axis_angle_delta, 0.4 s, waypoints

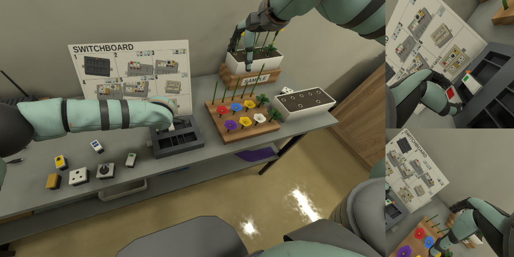R 487 -278 326, 0 0 -100, 100 0 0, 81, tips 13 -10 103, 18 89 104, 3 90 105. L 529 -36 59, 1 9 -100, -100 -1 -1, 40, tips 12 -13 105, 17 -65 105, 3 -66 105. Base. Camera 138 -27 553, 56 -21 -80, -30 -95 4

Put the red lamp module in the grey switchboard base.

right position: 0.0 0.0 0.0
left position: 0.0 0.3 -0.9; rotation: -1.00 0.02 0.00 4.2; gripper: 2.5; thumb: 0.1 -2.1 -0.5; index: 0.0 1.3 -0.2; middle: 0.0 0.7 -0.1
base: 0.0 0.0 0.0
